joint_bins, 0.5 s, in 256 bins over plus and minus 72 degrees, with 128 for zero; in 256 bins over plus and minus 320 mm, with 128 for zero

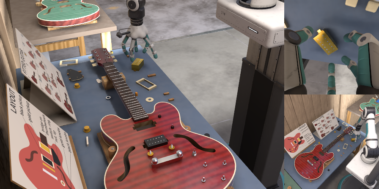R joints 48 53 101 1 26 84, 405 -387 74, 0 0 -100, -68 -73 0, 79, tips 0 -74 147, 53 -17 147, 20 28 147, -20 28 147, -103 -34 134. Torso joints 884. Base. Camera 898 970 802, -29 -77 -56, -93 37 -3

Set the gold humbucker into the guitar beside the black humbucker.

128 129 129 127 126 129 122 128 127 128 128 128 128 128 128 128 128 128 128 126 127 127 128 128 128 128
